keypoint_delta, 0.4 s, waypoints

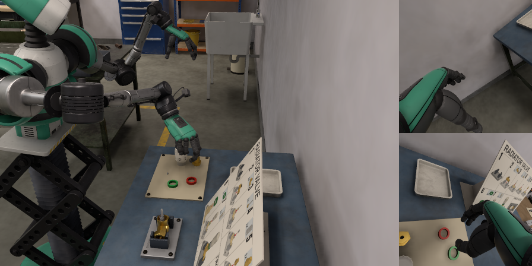R -42 607 964, 0 100 -1, 73 0 -68, 38, tips 15 20 124, 24 73 125, 7 73 126, -10 40 66, -22 39 59. L -83 428 1470, 0 100 0, -99 0 11, 96, tips 15 12 123, 21 -106 124, 4 -106 125, -13 -107 122, -28 -104 102. Base. Camera 726, 0 48 88, 100 0 0

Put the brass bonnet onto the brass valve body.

R525514596509500513494499489t500500500i500500500m500500500r500500500l500500500 L500500500500500499500500499 B500500500
